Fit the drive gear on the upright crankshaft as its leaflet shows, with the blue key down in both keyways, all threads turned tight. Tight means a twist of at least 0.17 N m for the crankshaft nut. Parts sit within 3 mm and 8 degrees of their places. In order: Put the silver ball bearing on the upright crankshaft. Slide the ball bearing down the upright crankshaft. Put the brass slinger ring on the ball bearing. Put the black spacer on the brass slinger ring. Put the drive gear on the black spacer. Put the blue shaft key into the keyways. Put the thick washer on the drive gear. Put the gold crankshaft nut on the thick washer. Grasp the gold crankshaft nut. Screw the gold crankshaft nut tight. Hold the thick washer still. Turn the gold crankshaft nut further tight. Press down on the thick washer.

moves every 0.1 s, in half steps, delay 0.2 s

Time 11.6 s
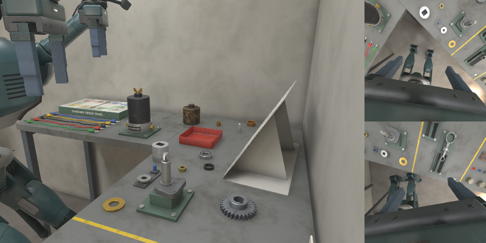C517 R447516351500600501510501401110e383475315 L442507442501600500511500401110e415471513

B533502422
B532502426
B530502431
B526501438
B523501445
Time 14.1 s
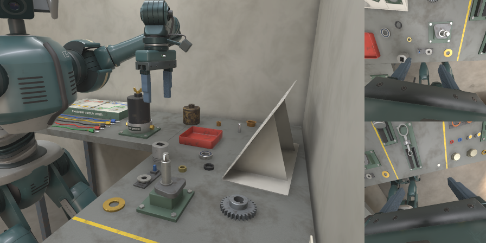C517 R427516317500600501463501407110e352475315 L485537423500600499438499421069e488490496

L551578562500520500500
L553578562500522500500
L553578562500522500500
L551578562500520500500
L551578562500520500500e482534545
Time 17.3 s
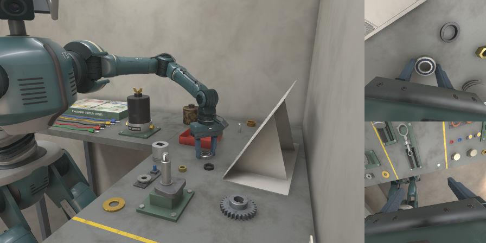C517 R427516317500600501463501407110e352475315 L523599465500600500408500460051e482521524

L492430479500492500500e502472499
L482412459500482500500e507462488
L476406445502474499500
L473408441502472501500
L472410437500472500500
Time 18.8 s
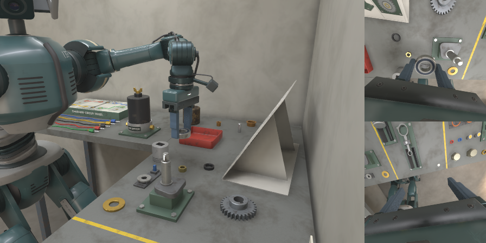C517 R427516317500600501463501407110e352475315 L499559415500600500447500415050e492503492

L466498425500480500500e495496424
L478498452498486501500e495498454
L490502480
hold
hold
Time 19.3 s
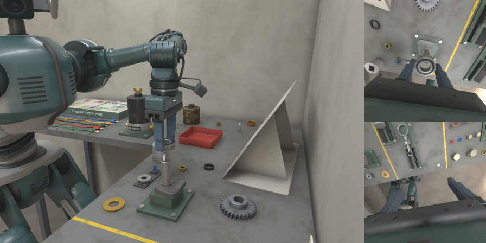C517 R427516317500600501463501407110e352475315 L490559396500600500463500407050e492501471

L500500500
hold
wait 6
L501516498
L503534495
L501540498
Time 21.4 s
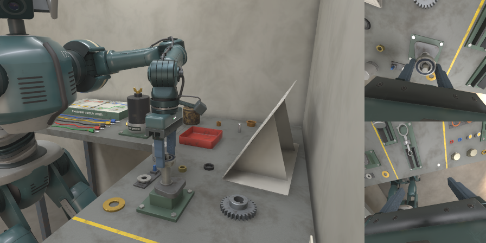C517 R426516317500600501463501407110e352475315 L491569395500600499463500407050e493507470

L500478500
L500468500500500500500e497478503
L500480500
hold
hold
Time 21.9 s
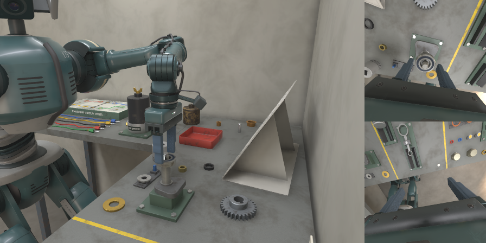C517 R427516317500600501463501407110e352475315 L491566395500600500463500407058e493505470

hold
hold
hold
L500500500500500500470
hold
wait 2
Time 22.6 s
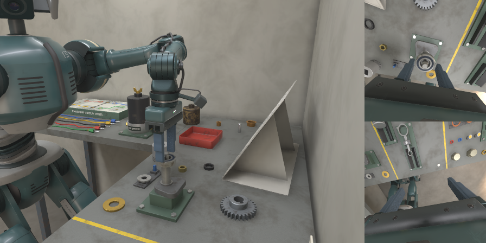C517 R427516317500600501463501407110e352475315 L491565395500600500463500407049e493504470

hold
hold
L500508500
L500520500
L498532501
L498542501
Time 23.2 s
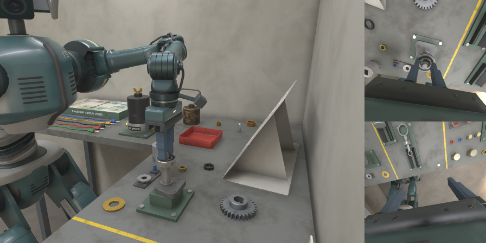C517 R427516317500600501463501407110e352475315 L491566395500600500463500407028e493504470

L498556501
L498564501
L498566501
L498566501
L498564501
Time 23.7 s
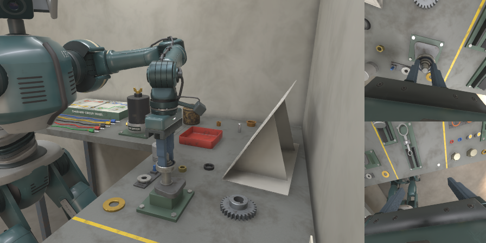C517 R426516317500600501463501407110e352475315 L491571395501600499463500407028e493507470

L498564501
L498556501
L498544501
Le500512494
hold
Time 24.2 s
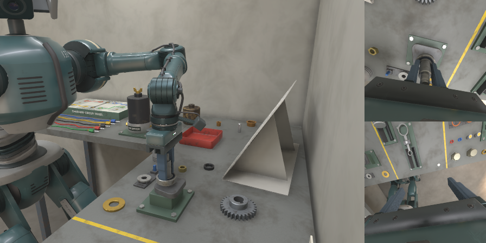C517 R426516317500600501463501407110e352475315 L491580395501600500463500407028e493512469

hold
hold
hold
L498506501501500502540
L498478501501500502540
L498436499501500502540e497466503
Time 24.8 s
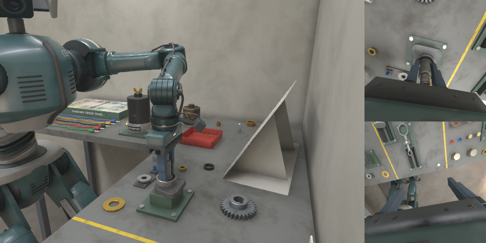C517 R426516317500600501463501407110e352475315 L491580395501600500463500407028e493512469

L496404499500500500534e494448508
L472412498e492450502
L446436495e492462494
L419464492e491472484
L404486490e491482477
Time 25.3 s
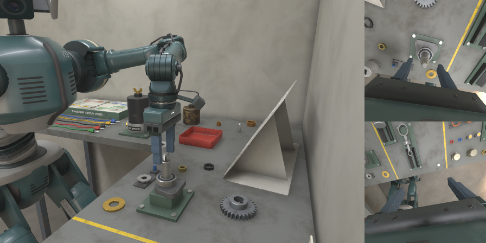C517 R427516317500600501463501407110e352475315 L488564395500600500463500407067e492503470

L406520492e494498471
L419548494e497516470
L439578497e500532471
L458592498e500540471
L466600497
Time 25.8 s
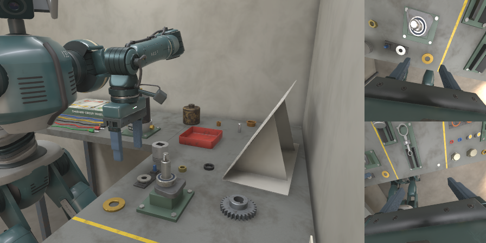C517 R427516317500600501463501407110e352475315 L466564393500600500463500407074e491501463

L470596498
L473582500
L480560497
L489534499
hold
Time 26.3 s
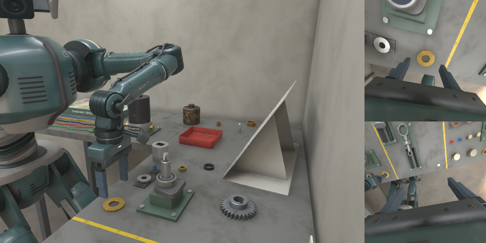C517 R427516317500600501463501407110e352475315 L457588392500600501463501407074e490513456

L500502500
hold
hold
hold
L502514501
L506526500
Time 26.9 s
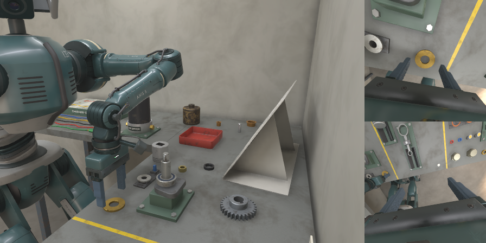C517 R427516317500600501463501407110e352475315 L456593392500600500463500407074e490515455

L504532501
L502528499
L500518500
hold
hold
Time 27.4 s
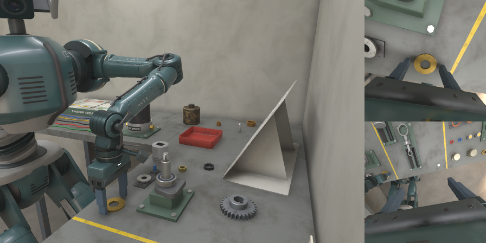C517 R427516317500600501463501407110e352475315 L457599392500600500463500407074e490519454

hold
L500500500498500501460
L500500500498500501460
L500500500500500500460
L498500501500500500460
L500500500500500500490
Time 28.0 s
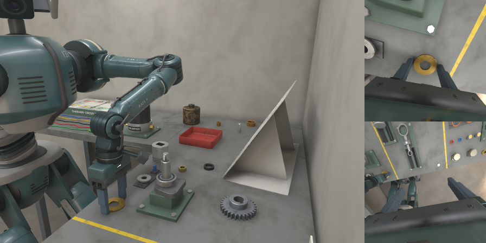C517 R427516317500600501463501407110e352475315 L457599392500600499463500407059e490519455

L500500500500500500490
L502484499500500500490e502486499
L504456499e502468506
L513424501e501452512
L523402502
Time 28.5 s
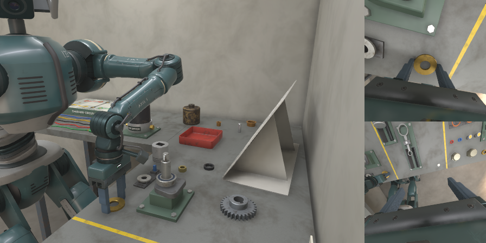C517 R427516317500600501463501407110e352475315 L457598392500600500463500407056e490519455

L532390503
L536388502
L544396502502500499500
L557408504e500456529
L579436506e503472532
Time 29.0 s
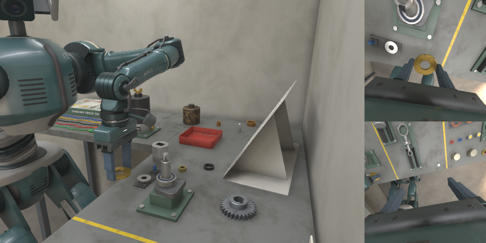C517 R427516317500600501463501407110e352475315 L462574392500600499463499407056e491505461

L600470509e506496529
L602496508e507512523
L585504507e505510517
L556504505
L526504503
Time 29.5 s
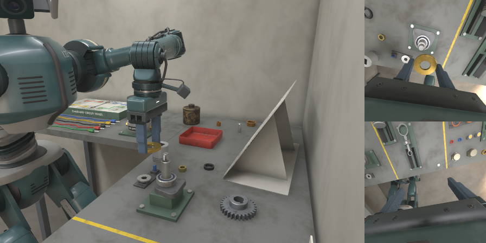C517 R427516317500600501463501407110e352475315 L483559394499600500463500407056e492501469

hold
hold
hold
hold
L498520499
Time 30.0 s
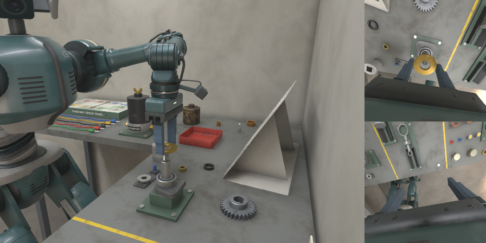C517 R427516317500600501463501407110e352475315 L491560395500600500463500407056e492502470

L498538499
L498542501
L500532500
L500526500
L500524500
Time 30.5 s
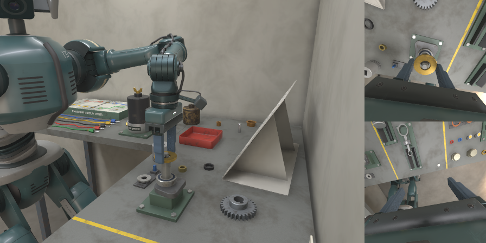C517 R427516317500600501463501407110e352475315 L491567395500600500463500407056e493505470

L498532501
L498540499
L498544499e501514496
L498540499
L498522499
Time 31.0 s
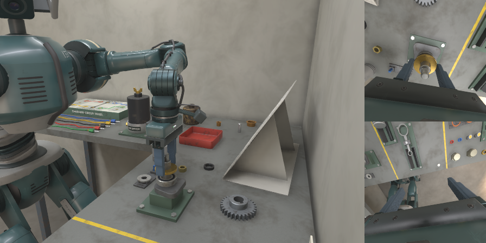C517 R427516317500600501463501407110e352475315 L491576395501600500463500407056e493509469

L498508499
hold
hold
L498504499501500502511
hold
L500502500
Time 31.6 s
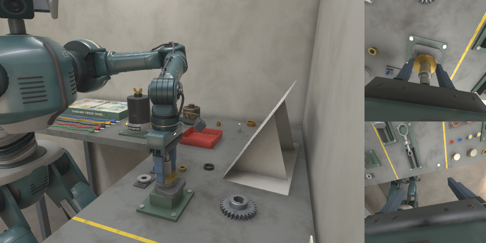C517 R427516317500600501463501407110e352475315 L491580395501600500463500407056e493511469

hold
hold
L500498500
L500484500
L500460500
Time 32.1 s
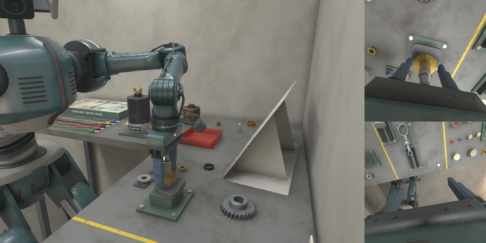C517 R427516317500600501463501407110e352475315 L491580395500600500463500407067e493511468

L504432501
L507412502
L529430506
L563480517
L586524529500500500500e505514526
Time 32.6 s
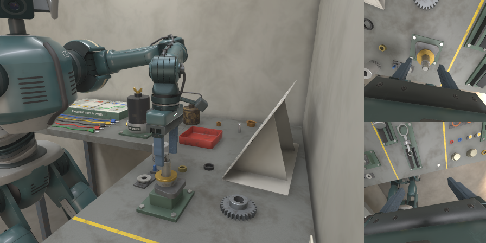C517 R427516317500600501463501407110e352475315 L492565395500600500463500407067e493505470

L592544538e506522527
L584546546e507528531
L575548558e505526540
L564548571
L554550578
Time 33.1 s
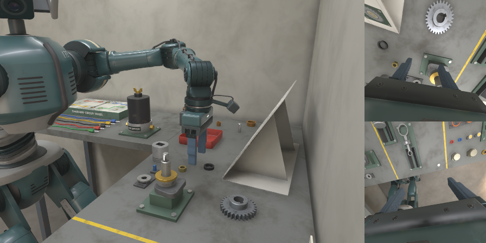C517 R427516317500600501463501407110e352475315 L513572405500600500463500407067e494509476

L539548585
L526548590
L513544594e489510578
L501542596
L494534587
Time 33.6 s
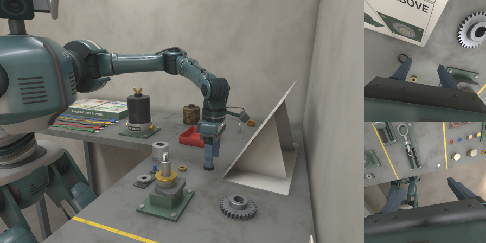C517 R427516317500600501463501407110e352475315 L524584426500600500463500407067e494515492

L489528572
L492518546
L497510520
hold
hold
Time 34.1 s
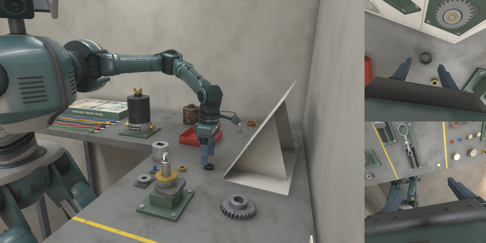C517 R427516317500600501463501407110e352475315 L523592444500600500463500407067e490517509

L500500500
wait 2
L503514497500500500486
L507526494
L507534494
L501530498
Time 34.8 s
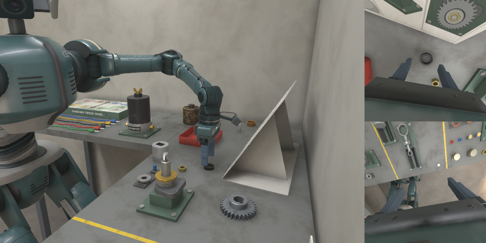C517 R427516317500600501463501407110e352475315 L523593444500600500463500407066e490518509

L500518500
L500506500
hold
hold
L500500500500500500460
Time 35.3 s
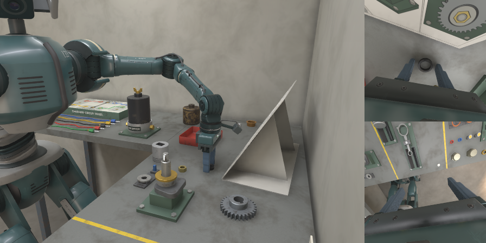C517 R427516317500600501463501407110e352475315 L524599444500600500463500407053e490521507

L500500500500500500460
L500500500500500500460
L500500500500500500461
hold
hold
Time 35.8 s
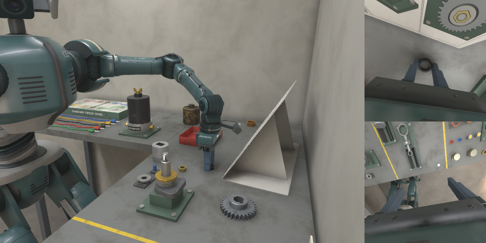C517 R427516317500600501463501407110e352475315 L524599444500600500463500407035e490521507

L500496500
L499472498
L496444493
Re498500501 L486420479e499460498
L477408465e502454491
L473402458e503456482
L471402456e503460480
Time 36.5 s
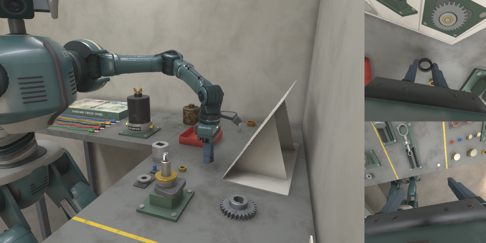C517 R427516317500600501463501407110e352475315 L522589442500600500463500407034e490516507

L467408451e503460474
L463418444e505462461
L455440432e506466450
L448462419
L442482413
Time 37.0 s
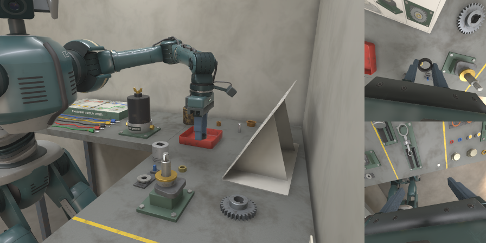C517 R427516317500600501463501407110e352475315 L514565429500600500463500407034e491506501

L439494411
L439500409e502492420
L442502413e498492420
L450502427e495494431
L461502445
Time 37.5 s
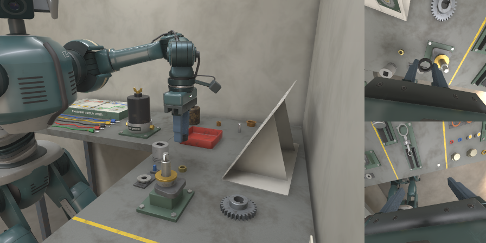C517 R427516317500600501463501407110e352475315 L499559407500600500463500407034e493502482

L479502471
L495502489
L502502499
hold
hold
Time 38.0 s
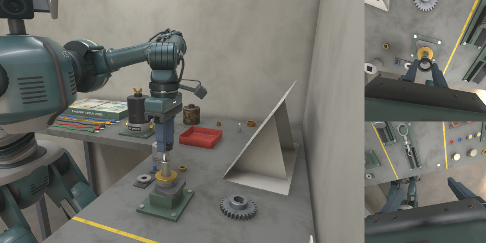C517 R427516317500600501463501407110e352475315 L491560395500600500463500407034e492501470

L499518502
L499536502
L499542502
L500534500
L498524501
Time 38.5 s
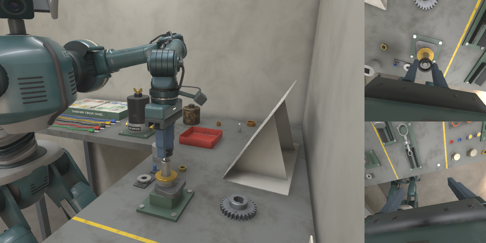C517 R427516317500600501463501407110e352475315 L491565395500600500463500407034e492503470

L498520501
L500528500
L500538500
L500540500e501514498
L498536501
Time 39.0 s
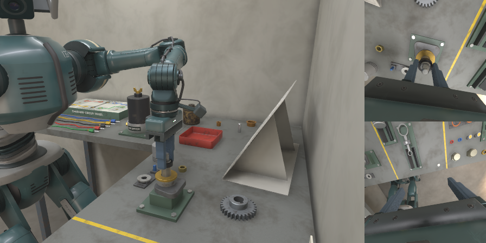C517 R427516317500600501463501407110e352475315 L491572395500600500463500407034e493507470

L498522501
hold
hold
L498504501500500500530
L498502501
hold
